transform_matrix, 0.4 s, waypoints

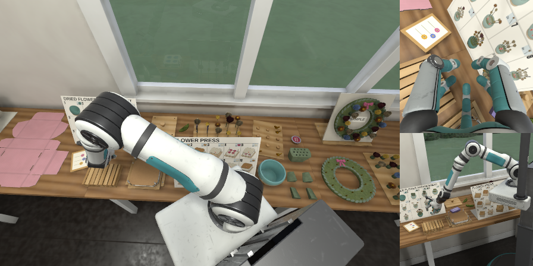R 658 346 134, 70 5 -71, -21 -94 -28, 48, tips 0 -34 147, 29 -10 146, 18 25 147, -18 25 146, -30 -9 146. Base. Camera 5 152 942, 49 -30 -82, -52 -86 0
matrix: 0.685 -0.211 0.697 0.658 -0.344 -0.938 0.054 0.346 0.642 -0.277 -0.715 0.134; gripper: 0.048; thumb: 0.000 -0.034 0.147; index: 0.029 -0.010 0.146; middle: 0.018 0.025 0.147; ring: -0.018 0.025 0.146; little: -0.030 -0.009 0.146
base: 0.000 0.000 0.000

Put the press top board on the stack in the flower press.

matrix: 0.848 0.167 0.503 0.652 0.091 -0.981 0.173 0.268 0.522 -0.101 -0.847 0.139; gripper: 0.045; thumb: 0.000 -0.031 0.146; index: 0.029 -0.010 0.147; middle: 0.017 0.025 0.147; ring: -0.017 0.025 0.147; little: -0.028 -0.009 0.146
